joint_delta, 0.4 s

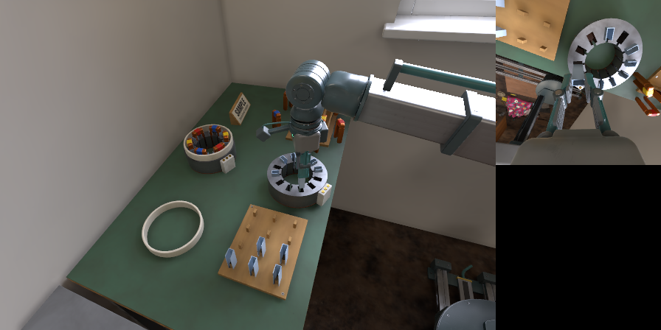R joints 2 97 126 126 0 -98 -28, 755 -30 135, 0 -1 -100, 43 -90 0, 20. Torso joints 581. Base. Camera 664 434 620, 33 -63 -70, -92 -38 -9

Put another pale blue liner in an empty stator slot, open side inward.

R500483499499500517500494 B500500500
